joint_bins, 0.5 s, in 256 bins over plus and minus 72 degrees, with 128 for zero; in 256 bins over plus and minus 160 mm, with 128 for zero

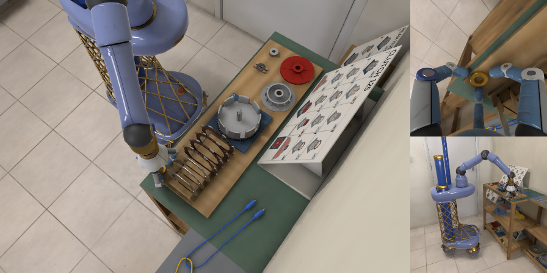R joints 43 53 3 79 1 45 -57, 492 -364 829, 7 1 -100, 96 25 7, 42, tips 0 -29 133, 25 15 133, -25 15 133. Torso joints 538. Base. Camera 858 -518 1838, -29 29 -91, 78 63 -5

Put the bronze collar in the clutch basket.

128 129 128 127 128 128 128 48 128 132 128 121 124 129 133 125 129 128 128 128 128
